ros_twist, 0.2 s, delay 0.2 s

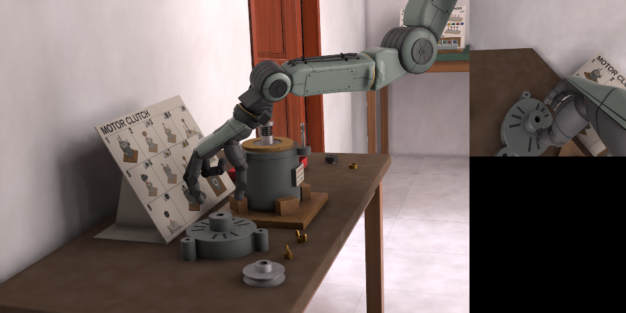R 431 564 118, -1 -1 -100, 82 57 -1, 60, tips 19 17 149, 31 96 150, 8 96 150, -13 49 80. Camera -480 1599 539, 62 -75 -24, -78 -63 -7

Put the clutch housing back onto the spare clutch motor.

twist: {linear: {x: 0.000, y: 0.003, z: -0.001}, angular: {x: 0.00, y: 0.00, z: 0.00}}
gripper: {position: 0.061}
thumb: {thumb_x: 0.000, thumb_y: 0.000, thumb_z: 0.000}
index: {index_x: 0.000, index_y: 0.000, index_z: 0.000}
middle: {middle_x: 0.000, middle_y: 0.000, middle_z: 0.000}
ring: {ring_x: 0.000, ring_y: 0.000, ring_z: 0.000}
